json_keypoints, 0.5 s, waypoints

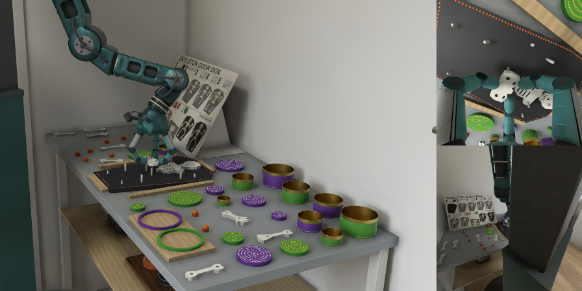R 240 -264 43, 1 0 -100, 93 -37 1, 35, tips 0 -27 136, 22 13 136, -22 13 136. Base. Camera -854 -1375 593, 74 60 -30, 63 -77 4
{"arm": {"points": [238.8, -264.4, 162.5, 213.9, -254.2, 42.4, 265.2, -274.3, 42.7], "thumb": [0.0, -27.2, 136.3], "index": [21.8, 12.6, 136.3], "middle": [-21.7, 12.5, 136.1]}, "base": [0.0, 0.0, 0.000]}

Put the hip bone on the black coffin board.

{"arm": {"points": [240.0, -263.8, 158.9, 221.3, -256.5, 38.9, 258.6, -271.0, 38.9], "thumb": [0.0, -23.8, 135.0], "index": [19.4, 10.1, 134.6], "middle": [-20.7, 9.5, 135.2]}}
